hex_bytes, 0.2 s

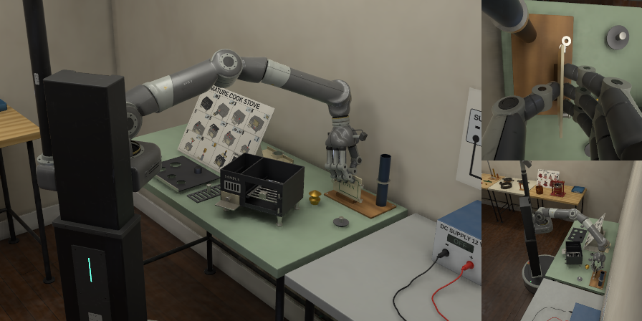R 363 960 2013, 14 95 -27, -80 -5 -60, 0, tips 0 -13 175, 30 8 177, 0 8 178, -30 9 177. Base. Camera 1057, 0 41 91, 100 0 0

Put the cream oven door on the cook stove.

84781670A800800800FFF800800800800800800800800800800800800800800800
